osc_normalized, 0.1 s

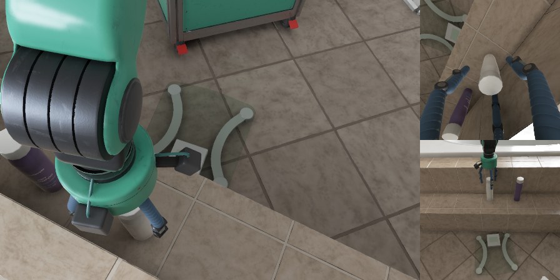R 861 -472 389, 1 0 -100, 86 51 1, 100. Camera 1017 -437 905, -40 21 -89, 34 94 7

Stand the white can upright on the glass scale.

[0.004, -0.005, -0.038, 0.000, 0.000, 0.000, -0.56]
